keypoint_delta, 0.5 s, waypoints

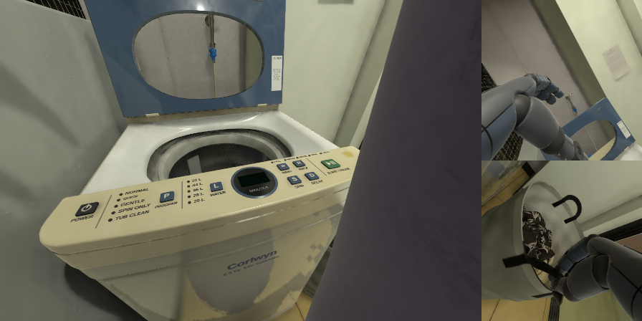R 454 579 233, 30 95 6, 3 -7 100, 0, tips 18 34 105, 26 41 107, 7 41 107. L -38 -422 158, 20 82 54, 11 53 -84, 83, tips 17 11 104, 26 -92 107, 7 -92 107. Head -52 34. Camera 1030, 0 57 82, 100 0 0

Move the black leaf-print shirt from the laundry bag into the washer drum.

R500486508499501496499500505t504532481i500477483m500486492 L500500500t500500500
